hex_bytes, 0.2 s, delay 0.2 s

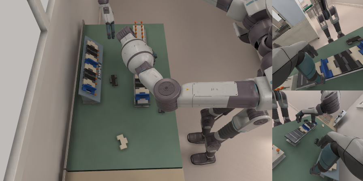R -151 1077 1121, 1 100 0, 16 0 -99, 94, tips 21 0 153, 30 115 155, 6 115 155. L 54 1149 909, -8 100 -1, -98 -8 -16, 95, tips 21 0 153, 30 -115 155, 6 -116 155. Base. Camera 1282, 1 85 53, 100 -1 0

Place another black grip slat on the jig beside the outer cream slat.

80080080080080080034B80080080080080080080080080096A7CF7D581581C62B345800800800800800800800800800800800800
